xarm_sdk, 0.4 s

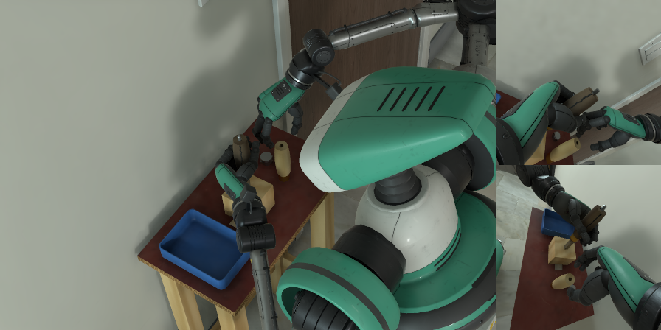R 456 -163 146, 0 0 -100, 48 88 -1, 45, tips 15 17 124, 24 76 125, 6 77 125, -10 40 66, -21 39 59. L 476 -77 189, 19 -98 0, -98 -19 -1, 4, tips 15 -34 125, 21 -55 126, 4 -51 126, -13 -51 122, -28 -58 109. Base. Camera -262 740 1493, 42 -46 -78, -80 -59 -9
right.set_servo_cartesian([455.9, -162.9, 146.4, -179.7, -0.2, 151.3])
right.set_gripper_position(395)
right.move_thumb(14.9, 16.9, 124.0)
right.move_index(23.6, 76.5, 125.3)
right.move_middle(6.2, 76.8, 125.3)
right.move_ring(-9.9, 39.7, 65.8)
right.move_little(-21.1, 39.1, 59.4)
left.set_servo_cartesian([476.3, -77.3, 189.0, -83.6, -89.6, -175.3])
left.set_gripper_position(37)
left.move_thumb(14.9, -33.9, 125.0)
left.move_index(21.4, -55.4, 126.3)
left.move_middle(3.9, -50.9, 125.6)
left.move_ring(-12.5, -50.8, 121.9)
left.move_little(-27.9, -57.7, 109.2)
base.move(0.0, 0.0, 0.0)

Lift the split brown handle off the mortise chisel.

right.move_thumb(14.8, 17.1, 124.0)
right.move_index(23.5, 76.3, 125.3)
right.move_middle(6.2, 77.4, 124.8)
right.move_ring(-9.9, 39.9, 65.4)
right.move_little(-21.6, 39.1, 59.5)
left.set_servo_cartesian([476.3, -77.2, 189.1, -84.4, -89.6, -174.5])
left.set_gripper_position(0)
left.move_thumb(17.6, -59.3, 115.3)
left.move_index(20.2, -42.5, 119.9)
left.move_middle(4.4, -45.8, 122.5)
left.move_ring(-12.5, -47.4, 121.9)
left.move_little(-26.9, -54.5, 109.2)
